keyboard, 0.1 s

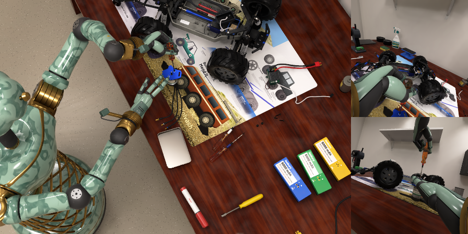R -129 1669 731, 1 69 73, 76 -48 44, 25, tips 46 87 63, 22 120 81, 3 129 82. L -28 1482 779, 80 55 -24, -19 -15 -97, 0, tips 13 -35 103, 15 -41 103, 6 -39 51. Camera 2443, -2 93 36, 100 2 0

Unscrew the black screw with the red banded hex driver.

L> d1 q4
